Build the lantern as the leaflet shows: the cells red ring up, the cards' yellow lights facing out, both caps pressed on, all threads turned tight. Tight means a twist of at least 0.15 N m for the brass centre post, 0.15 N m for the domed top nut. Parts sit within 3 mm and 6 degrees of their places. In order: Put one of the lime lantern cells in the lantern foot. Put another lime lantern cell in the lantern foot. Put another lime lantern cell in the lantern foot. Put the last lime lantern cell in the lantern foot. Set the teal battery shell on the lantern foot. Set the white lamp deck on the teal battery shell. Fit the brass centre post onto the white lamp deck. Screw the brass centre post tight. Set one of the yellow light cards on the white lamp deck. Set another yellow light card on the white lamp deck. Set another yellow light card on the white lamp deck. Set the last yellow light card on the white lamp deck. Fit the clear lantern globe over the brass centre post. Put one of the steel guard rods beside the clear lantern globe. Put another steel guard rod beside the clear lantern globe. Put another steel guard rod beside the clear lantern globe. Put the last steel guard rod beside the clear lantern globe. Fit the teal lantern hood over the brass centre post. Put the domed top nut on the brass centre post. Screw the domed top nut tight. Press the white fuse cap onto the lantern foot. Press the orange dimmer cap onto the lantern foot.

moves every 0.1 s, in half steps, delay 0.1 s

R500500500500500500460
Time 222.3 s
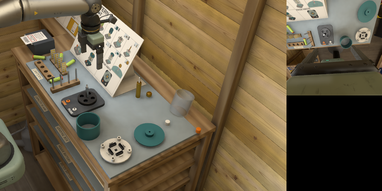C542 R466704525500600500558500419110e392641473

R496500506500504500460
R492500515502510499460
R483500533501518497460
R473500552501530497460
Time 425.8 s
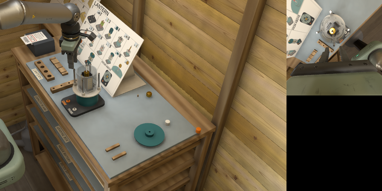C542 R446723543500600500484500401049e394641473

R571474459
R591488449
R603498442e550510492
R606502439e557512489
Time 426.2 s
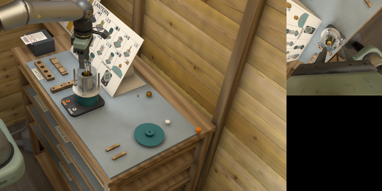C542 R461717535500600500484500401050e397642472

R607502436
R607512441
R607526441
R606548439
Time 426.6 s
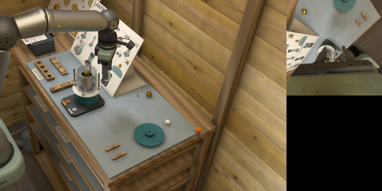C542 R485718521500600500484500401050e411645470

R604570440
R606590439
R604600440
R593604445
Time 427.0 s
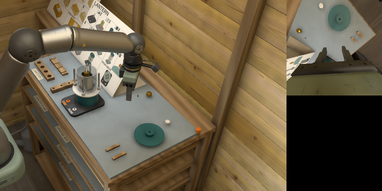C542 R508733507500600500484500401050e429654468

R580604454e578564485
R557594471
R534580483
R513554495
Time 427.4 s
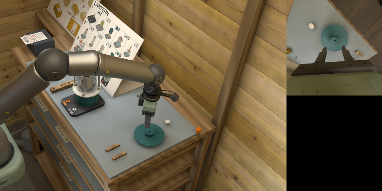C542 R526755496499600500484500401050e446667465

R504532498
R500514500
hold
hold
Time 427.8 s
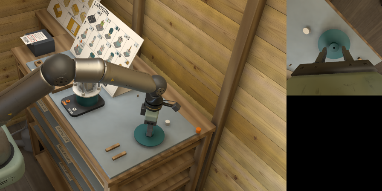C542 R528764495500600500484500401050e450671465

R498500501
hold
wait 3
R498502501
R498510501
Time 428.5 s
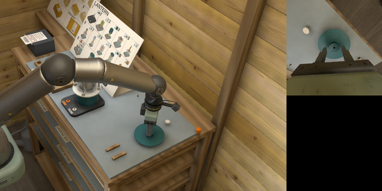C542 R528764495500600500484500401050e449671465

R500520500
R500524500
R500520500
R500512500
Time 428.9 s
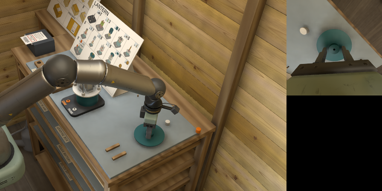C542 R527768495500600500484500401050e450672465

R500506500500500500479
hold
hold
hold
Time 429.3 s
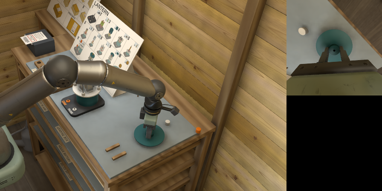C542 R527769495500600500484500401035e451672465

hold
R500500500500500500492
R500496500
R500486500
R498472501
R490446507
R479418515
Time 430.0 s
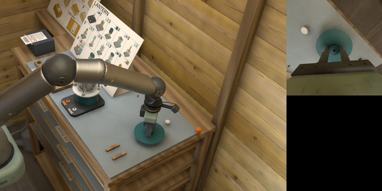C542 R527765496500600500484500401035e450671465

R458396528
R441384539e437444503
R426380549
R417382554
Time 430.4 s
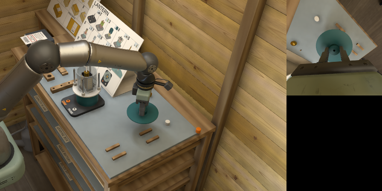C542 R517741503501600500484500401035e439661467

R411394559
R410410557
R412436557
R411460559
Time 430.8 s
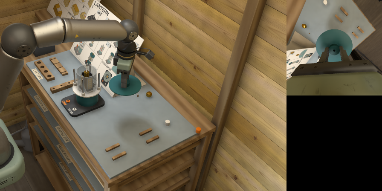C542 R497719516501600500484500401035e421650470

R412482561
R413496558
R415500557
R415500557
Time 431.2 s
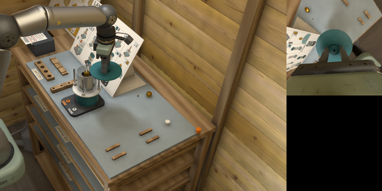C542 R478716529500600500484500401035e409645472

R423500551
R434500543
R453506531
R472514519
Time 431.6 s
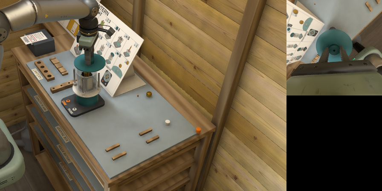C542 R462716540500600500484500401035e401643474

R488516508
R496514502
R500508500
R502504499
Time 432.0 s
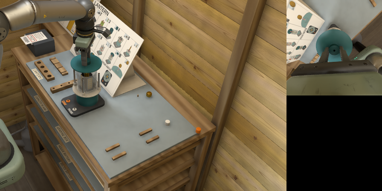C542 R459719541500600500484500401035e401643474

hold
R500502500
hold
hold
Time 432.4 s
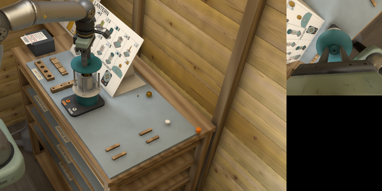C542 R459720541500600500484500401035e401643474

hold
R500500500
R498504501
R498508501
R500510500
R499510498
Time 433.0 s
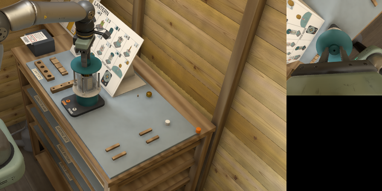C542 R459721542500600500484500401035e401643475

R499510498
R500510500
R500510500
R500510500
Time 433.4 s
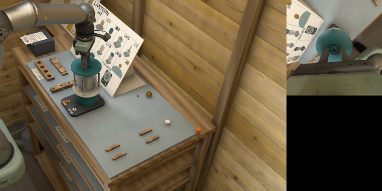C542 R459723541500600500484500401035e401643475

R500510500
R500510500
R500510500
R500510500
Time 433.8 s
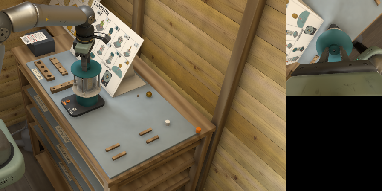C542 R459726541500600500484500401035e402643475

R500510500
R500510500
R500510500
R500508500
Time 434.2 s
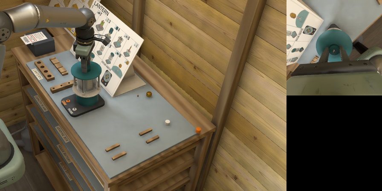C542 R459728541500600500484500401035e403643475

hold
hold
R500500500
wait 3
R500500500500500500511
hold
hold
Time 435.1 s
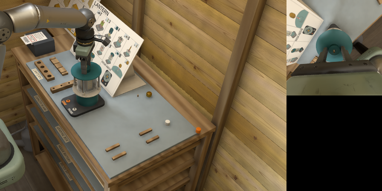C542 R459728541500600500484500401046e403643475

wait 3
R500496500
R500486500
R500478500
R500474500
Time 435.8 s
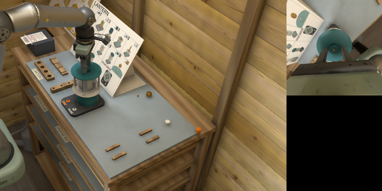C542 R459726541500600500484500401046e402643475

R504478500500498500493
R514488502500492500500
R533496508500484500500
R557500514500470500500
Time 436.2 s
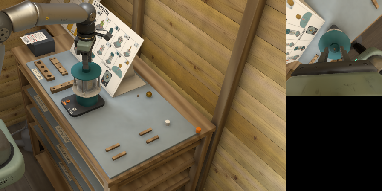C542 R461722542500600500488500401039e402643475

R575502520500458500500
R590502521500450500500
R600500523500446500500
R603500526500444500500
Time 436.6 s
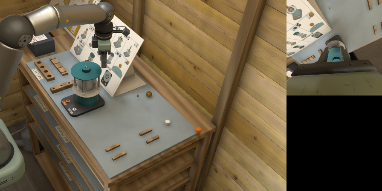C542 R479722546500600500522500402039e416649479

R601502526500444500500
R601502526502444499500
R600500525501446497500
R595500523499448498500
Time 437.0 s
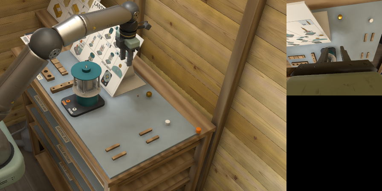C542 R502723551500600500561500421039e436662486

R585502521500452500500
R565508516502464499500
R544512511501476497500
R536510509499480498500
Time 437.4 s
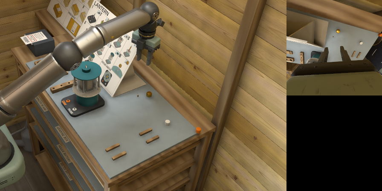C542 R519724555500600500583500444039e450682498

R534514509500482500500
R531538509500484500500
R529570508499484498500
R521588505499490498500
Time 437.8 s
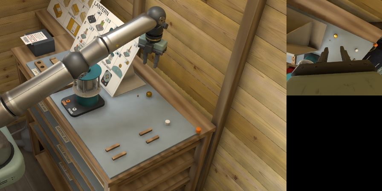C542 R526731557500600500590500456039e454699509

R510588502500496500500
R502584499
R499590503
R498590501
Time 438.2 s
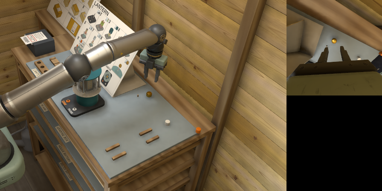C542 R528751558500600500591500459039e457697503

R500572500
R500546500
R499522498
R500508500
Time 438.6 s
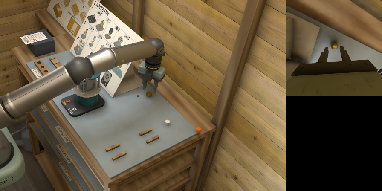C542 R528765557500600500591500459039e458698500

hold
R500500500
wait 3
R500502500
R500514500
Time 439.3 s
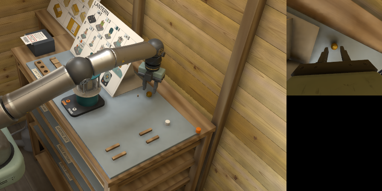C542 R528765557500600500591500459039e458698500

R500528500
R500532500
R500528500
R500518500
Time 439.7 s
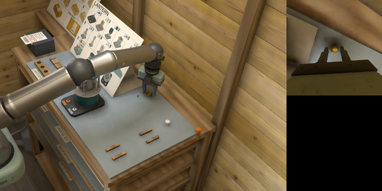C542 R528771558500600500591500459039e459699500

R500508500500500500481
hold
R500500500
hold
R500500500500500500493
hold
R500496500
R500486500
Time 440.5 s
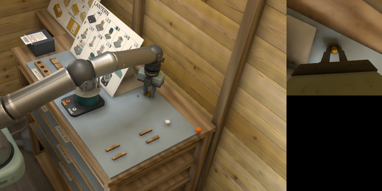C542 R528773557500600500591500459026e459700500

R500472500
R500444500
R500416500
R500394500
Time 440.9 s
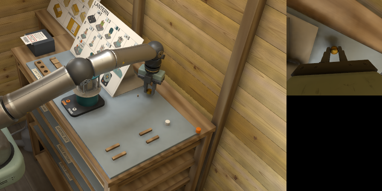C542 R528766557500600500591500459026e458698500

R498384501
R490380498500494500500
R479382495500486500500
R459394490500474500500
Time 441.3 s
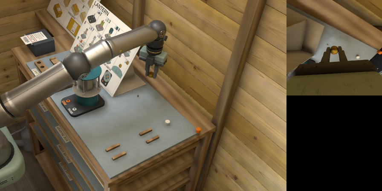C542 R527740557500600500592500461026e455695504

R441410486500462500500
R425434480500452500500
R416462480498444501500e455404426
R412484478498442501500e453418427
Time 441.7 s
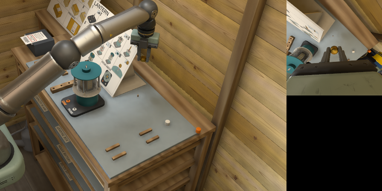C542 R515720554501600500599499488026e447677496

R412494478501442502500
R411500481501444502500
R413500480500444500500
R412500478498442501500
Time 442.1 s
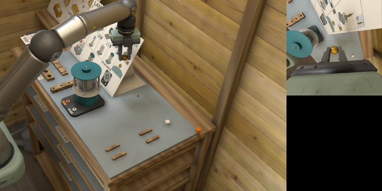C542 R495718550501600500595499532026e436660481

R412500478499442503500
R413500480501444502500
R416498480500444500500
R423498481498448501500
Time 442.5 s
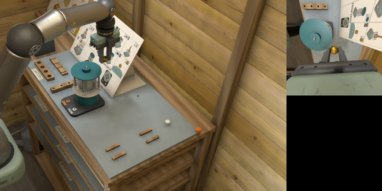C542 R475719545500600500571500570026e422650472

R434500485499456503500
R454500490501470502500
R472500494500482500500
R487504497500492500500
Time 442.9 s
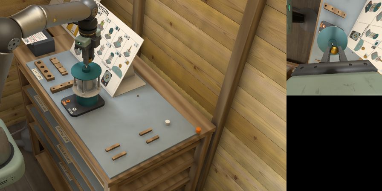C542 R461718542500600500544500590026e410645468

R497508499
R502508499
R502506499
hold
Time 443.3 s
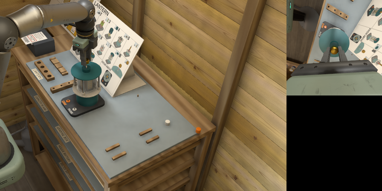C542 R459720542500600500541500591026e409644468

hold
R500500500
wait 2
R500502500
R500504500
R502506499
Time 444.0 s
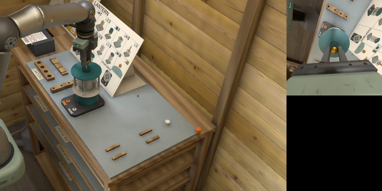C542 R459721541500600500541500591026e409644468

R502508499
R500508500
R498508501
R500508500
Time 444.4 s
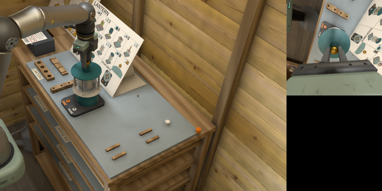C542 R459722541500600500541500591026e409645468

R500508500
R500508500
R500508500
R500508500
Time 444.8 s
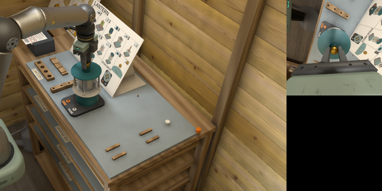C542 R459724541500600500541500591026e410645468

R500500500
hold
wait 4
R500500500500546500500
R500502500500592500500
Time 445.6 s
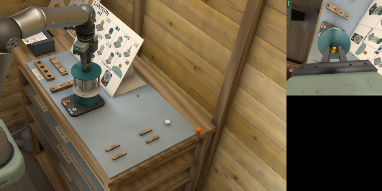C542 R459724541500600500541500591026e410645468

R500502500500606500500
R500502500500606500500
R500502500500606500500
R500502500500608500500
